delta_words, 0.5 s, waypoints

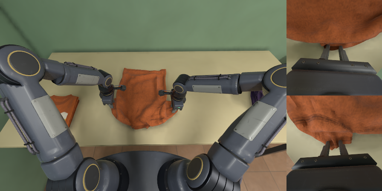R 178 660 377, 0 100 0, -1 0 100, 29. L -190 660 408, 0 100 0, 1 0 -100, 30. Base. Head 0 54. Camera 680, 0 81 58, 100 0 0

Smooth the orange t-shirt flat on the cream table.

R down 3 tipaway 1 L down 5 B500501500 E500499
